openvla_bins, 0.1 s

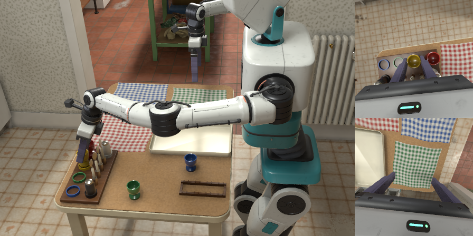R 82 -199 1747, 5 82 58, 14 -58 80, 128. L -339 130 1478, -30 75 58, 12 -58 81, 44. Base. Camera 1017, -5 -82 -58

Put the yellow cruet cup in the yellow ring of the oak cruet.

128 128 128 128 128 128 255 128 129 129 128 128 128 78 128 128 128
